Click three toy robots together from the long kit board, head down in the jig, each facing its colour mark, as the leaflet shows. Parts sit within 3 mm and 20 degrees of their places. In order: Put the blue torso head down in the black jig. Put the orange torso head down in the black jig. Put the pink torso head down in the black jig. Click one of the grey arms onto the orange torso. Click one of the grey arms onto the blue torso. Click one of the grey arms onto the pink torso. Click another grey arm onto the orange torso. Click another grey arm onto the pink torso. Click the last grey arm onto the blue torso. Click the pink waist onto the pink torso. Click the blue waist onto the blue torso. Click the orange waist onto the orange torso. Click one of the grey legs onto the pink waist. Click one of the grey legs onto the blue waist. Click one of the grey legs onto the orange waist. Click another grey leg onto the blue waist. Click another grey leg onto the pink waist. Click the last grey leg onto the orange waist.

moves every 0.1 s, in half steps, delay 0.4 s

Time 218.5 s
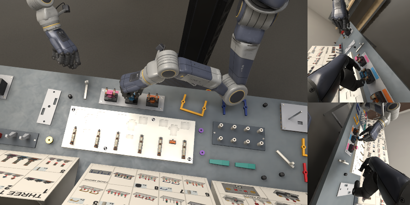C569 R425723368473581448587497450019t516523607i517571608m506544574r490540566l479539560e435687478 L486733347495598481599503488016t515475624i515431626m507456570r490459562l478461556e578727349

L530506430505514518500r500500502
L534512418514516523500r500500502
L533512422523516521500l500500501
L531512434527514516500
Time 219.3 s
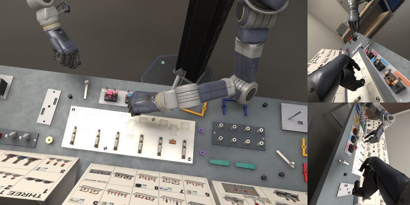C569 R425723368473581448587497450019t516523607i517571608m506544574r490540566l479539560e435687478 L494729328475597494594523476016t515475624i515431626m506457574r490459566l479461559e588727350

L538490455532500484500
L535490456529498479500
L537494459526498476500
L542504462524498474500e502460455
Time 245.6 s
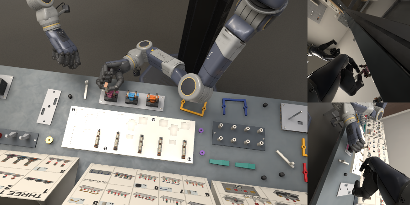C569 R425723368473581448587497450019t516523607i517571608m506544574r490540566l479539560e435687478 L464731348486480403599502485000t518465607i519446607m507455562r490457556l478458551e542707341

hold
L502502501t501497499i501503499
L504506501t501500500i500501500
L504506501t500502500i500498500
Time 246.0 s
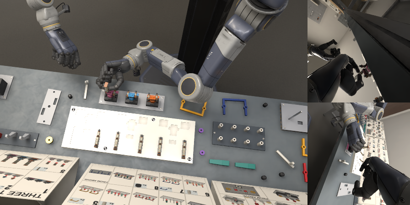C569 R425723368473581448587497450019t516523607i517571608m506544574r490540566l479539560e435687478 L464730348486480403599502485000t518465607i519446607m507455562r490457556l478458551e542707341

Lt500503501i499497500
Lt500505501i500495500
Lt500503500i499494501m500501505r500501502l500501501
Li499495500m500501506r500502506l501502505
L503498505i499496500r500502504l500502504
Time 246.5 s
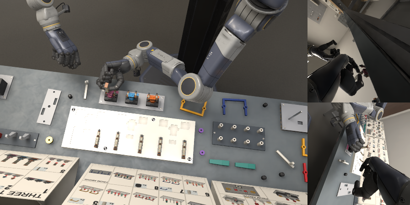C569 R425723368473581448587497450019t516523607i517571608m506544574r490540566l479539560e435687478 L464731348486480403599503485000t518465607i519446607m507455562r490457556l478458551e542708341

L504496516i500498500m500500506r500501507l501502506e490496505
L507494525m500500506r500501505
L509492536r500501505l501500504
L509492542502500499500r500500502l500500502
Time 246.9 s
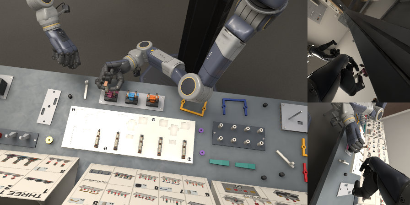C569 R425723368473581448587497450019t516523607i517571608m506544574r490540566l479539560e435687478 L464732348486480403599503485007t518469607i518439607m507456566r490458558l478459552e542708341

L503484532509498498500m499500501r500500501
L499474518520498497500l500500501
L495464511528498496500
L494460507533496493500m500500501
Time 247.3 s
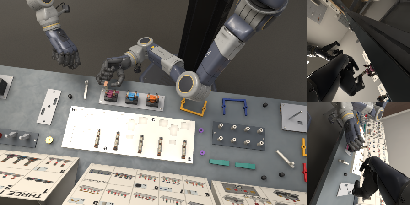C569 R425723368473581448587497450019t516523607i517571608m506544574r490540566l479539560e435687478 L464731353486480403599502485007t518469607i518437607m507456573r490460565l479461558e540708343

L495458503536496491500
L496458499537498494500e497488489
L498460493537498494500
L498464487537496494500
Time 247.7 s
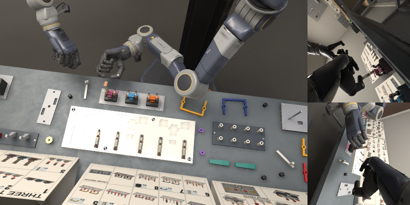C569 R425723368473581448587497450019t516523607i517571608m506544574r490540566l479539560e435687478 L464726358487494401599502486008t518469607i518437607m506456574r490460566l479461560e539708344

L500468479537496494500
L501472473537496494500
L502478465538498492500
L503484461536498491500
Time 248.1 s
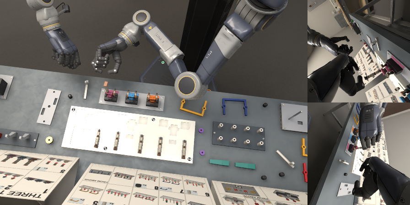C569 R425723368473581448587497450019t516523607i517571608m506544574r490540566l479539560e435688478 L463718358489522403599499489008t518469607i518437607m506456574r490460566l479461560e539706342

L505490454535498493500
L505496452537498494500
L508504450537498494500e529500479
L509510448537500494500
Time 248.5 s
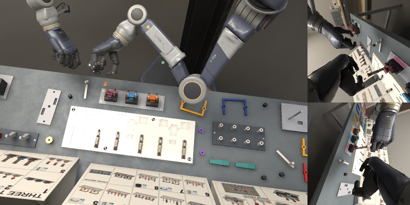C569 R425723368473581448587497450019t516523607i517571608m506544574r490540566l479539560e435687478 L462714353494549413600496491008t518469607i518437607m506456574r490460566l479461560e541705339

L509512448538500496500
L510516451538500496500
L511520453537500496500
L511522453537498496500
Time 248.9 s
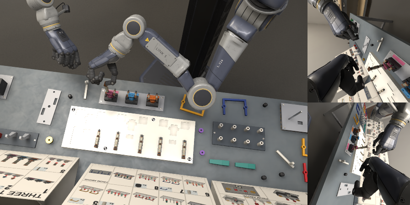C569 R425723368473581448587497450019t516523607i517571608m506544574r490540566l479539560e435687478 L463714343499572430599493491008t518469607i518437607m506456574r490460566l479461560e547705335

L511524453538498498500
L513526454537500500500
L518530453537500500500
L518532453537498500500
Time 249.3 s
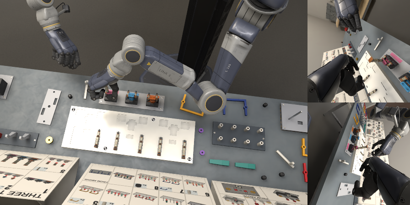C569 R425723368473581448587497450019t516523607i517571608m506544574r490540566l479539560e435687478 L464718333502589453599492489008t518469607i518437607m506456574r490460566l479461560e553707332

L519534455537498500500
L519536455537498500500
L521538456537498500500
L523538457537498500500
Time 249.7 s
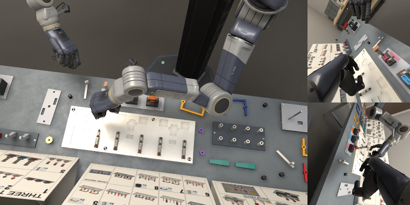C569 R425723368473581448587497450019t516523607i517571608m506544574r490540566l479539560e435687478 L467725323503598481599494487008t518469607i518437607m506456574r490460566l479461560e558709332

L521532464531498501500
L515524475523500500500
L511516484515500500500
L507510491508500500500
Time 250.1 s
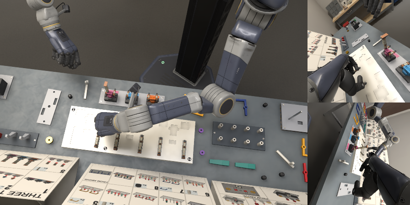C569 R425723368473581448587497450019t516523607i517571608m506544574r490540566l479539560e435687478 L470733314504599510599498488008t518469607i518437607m506456574r490460566l479461560e560709331

L505506495
L505502497502500501500
hold
hold
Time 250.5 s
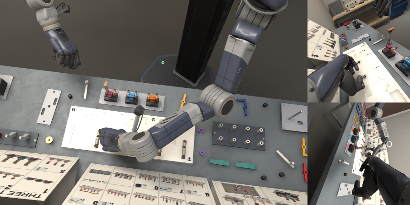C569 R425723368473581448587497450019t516523607i517571608m506544574r490540566l479539560e435687478 L473739309504596529599500488008t518469607i518437607m506456574r490460566l479461560e559708330

hold
L501504502498500499500
L503510503
L504520501
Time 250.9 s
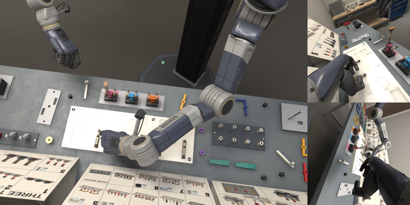C569 R425723368473581448587497450019t516523607i517571608m506544574r490540566l479539560e435687478 L474740308503595531599500488008t518469607i518437607m506456574r490460566l479461560e559707330

L504530501
L502528501
L502518501
L502508501
L504504501
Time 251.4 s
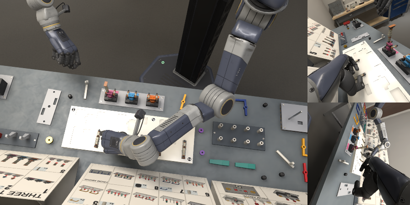C569 R425723368473581448587497450019t516523607i517571608m506544574r490540566l479539560e435687478 L474742308504595530599500488008t518469607i518437607m506456574r490460566l479461560e559708330

hold
hold
hold
Lt500495500i500505501
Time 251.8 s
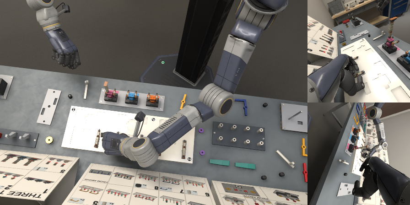C569 R425723368473581448587497450019t516523607i517571608m506544574r490540566l479539560e435687478 L474747308504595530599500488008t518469607i518437607m506456574r490460566l479461560e559709331

hold
Li500505500
Li501506500
Lt500499500i501506500
Lt500499500i501506500
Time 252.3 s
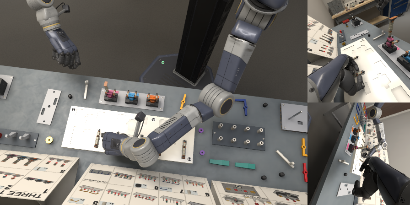C569 R425723368473581448587497450019t516523607i517571608m506544574r490540566l479539560e435687478 L474747308504595530599500488005t518467607i518439608m506456574r490460566l479461560e559709331

L502500501t500502499i500501499
Lt500499498i500503497m500500499r500500499l500500499
Lt500497497m500500497r500500497l500500497
Lt500496498i501504498l501500497
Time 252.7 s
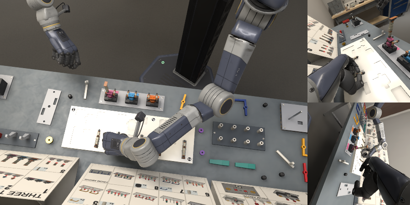C569 R425723368473581448587497450019t516523607i517571608m506544574r490540566l479539560e435687478 L474747308504595530599500488000t518465607i519445609m506456574r490460566l479461560e559709331

Lt500495498m500500497r500500497
Li501505498m500500497r500500497l501499498
Lt501494497i501506497m500500497l500500498
Lm500500497r500500497l500500498
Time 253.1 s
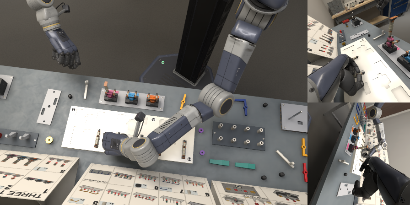C569 R425723368473581448587497450019t516523607i517571608m506544574r490540566l479539560e435687478 L474747308504595530599500488000t518465606i519446608m506456573r490460564l478461558e559709331

L504498501t500493497i501507497m500500497r500500497l500500498
L504496501t500494497i501506497m500500497l501499498
L502490501t500496498i500504498m500500497r500499498l500499498
L502484501t500497498i500503498l500499499
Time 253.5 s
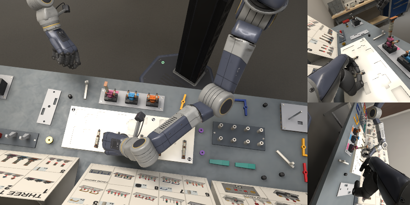C569 R425723368473581448587497450019t516523607i517571608m506544574r490540566l479539560e435687478 L474747308504595530599500488000t518465606i519446608m506456569r490460561l479460555e559709331

L504478501m500499500r499498500
L504474501t500497499m500500501l500500501
L502476501
L502480501
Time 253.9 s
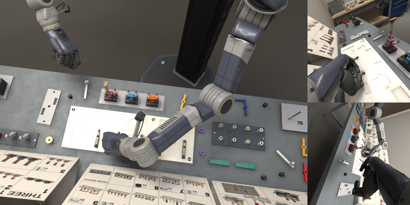C569 R425723368473581448587497450019t516523607i517571608m506544574r490540566l479539560e435687478 L474746308504595530599500488000t518465606i519446609m506456565r490459558l479460553e559709331

L502486501
L502492501
hold
L501496502
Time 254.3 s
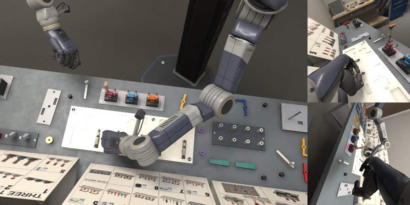C569 R425723368473581448587497450019t516523607i517571608m506544574r490540566l479539560e435687478 L474741308504595530599500488000t518465606i519446608m506456566r490458559l478459553e559708330

hold
L504498501
hold
hold
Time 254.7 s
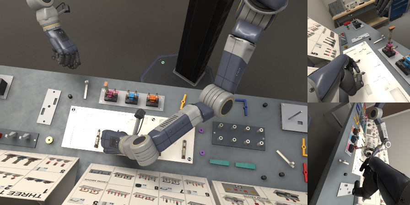C569 R425723368473581448587497450019t516523607i517571608m506544574r490540566l479539560e435687478 L474740308504595530599500488000t518465606i519446608m506456566r490458559l478459553e559708330

hold
L500472506494500500500e505492491
L500442515485500500500
L502418523477500502500t501496498m500500501r500500501
L503406532472500502500i501504498
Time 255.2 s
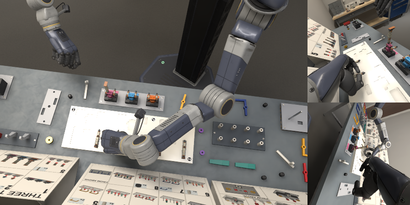C569 R425723368473581448587497450019t516523607i517571608m506544574r490540566l479539560e435687478 L474740308504595530599500488000t518465606i519446608m506456566r490458559l478459553e559708330

L507412541468500501500t501495498m500499500r500500499
L510428546465502500500i501505497m500499498l500499499
L513454549465502500500t500494497i501506496r500499497l500499498
L515478550465500498500m500500497
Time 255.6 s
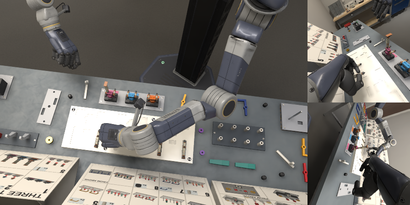C569 R425723368473581449587497450019t516523607i517571608m506544574r490540566l479539560e435688478 L474729310503598520599499488000t518465606i519446608m506456566r490458559l478459553e561707328

L515502550465500498500t500493497i501507496m500500498
L513516549465502500500t501493497l500500499e514518510
L514522546465502500500
L513520541465502500500
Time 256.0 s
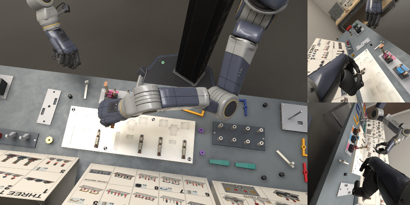C569 R425723368473581448587497450019t516523607i517571608m506544574r490540566l479539560e435687478 L475714319502600494599497488000t518465606i519446608m506455565r490458558l478459553e562706327

L515512544464502502500
L516504546463502504500
L521502550463504504500
L526504553463504506500
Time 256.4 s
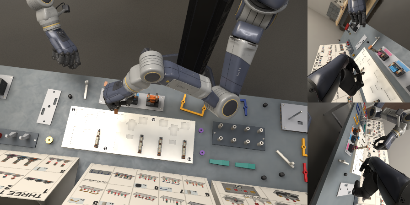C569 R425723368473581448587497450019t516523607i517571608m506544574r490540566l479539560e435687478 L478716329502594467599494489000t518465607i519446609m506455563r490457556l478458551e564709330

L527510551464504509500
L526516547466504509500
L521522535466502511500e520516512
L512526524466502511500e521510506
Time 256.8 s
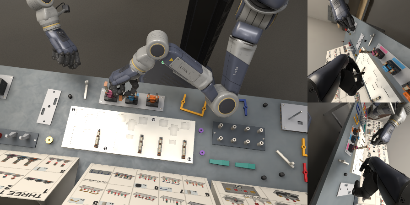C569 R425723368473581448587497450019t516523607i517571608m506544574r490540566l479539560e435687478 L481717338499582442599493488000t518465607i519446609m506455563r490457556l478459551e565713333

L502526509466502511500e516504501
L494522498466502511500e512498495
L488516490470502510500t501494497i501506496
L487512488477502508500t501496498i501504497l501500500
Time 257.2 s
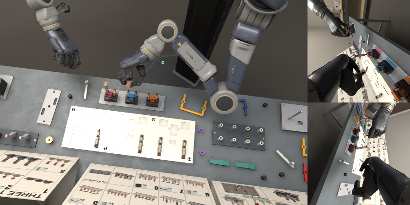C569 R425723368473581448587497450019t516523607i517571608m506544574r490540566l479539560e435688478 L486720347491563423599498487000t518465607i519446609m506455563r490457556l478459551e569718337

L494518492t501497499i501503498m500500502r500500501l501500501
L503528497t500497498r500501502l501501502
L504526499500500500500m500501503
L504516499r500501502
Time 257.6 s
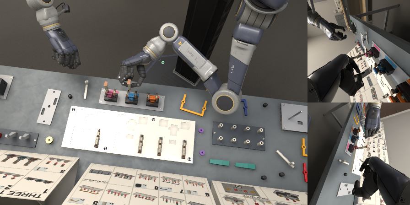C569 R425723368473581448587497450019t516523607i517571608m506544574r490540566l479539560e435687478 L484724347486541410599503486000t518465607i519446609m506455563r490457556l478459551e571718336

L504508501
L502504501
L502502501
hold
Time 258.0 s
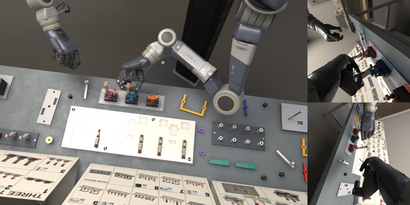C569 R425723368473581448587497450019t516523607i517571608m506544574r490540566l479539560e435687478 L483729346485536408599503485000t518465606i519446608m506456565r490458558l478459553e573718336

hold
hold
hold
L504498501503494503500
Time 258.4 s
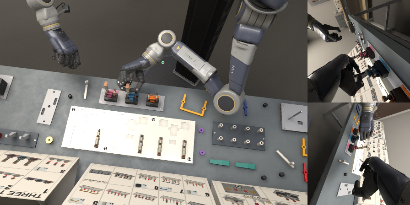C569 R425723368473581448587497450019t516523607i517571608m506544574r490540566l479539560e435687478 L483730346485536408599503485000t518465606i519446608m506456566r490458559l478460553e573718336

L506500502505488504500
L506504502504490501500
L504508501
L504506501
L504506501
L502506501
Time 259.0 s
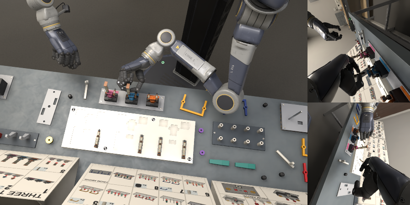C569 R425723368473581448587497450019t516523607i517571608m506544574r490540566l479539560e435687478 L483730346488538408599505489000t518465606i519446608m506456566r490458559l478460553e572719338

L502506501
hold
L504504499t501496499i500504498l500500501
Lt501497499i500503498
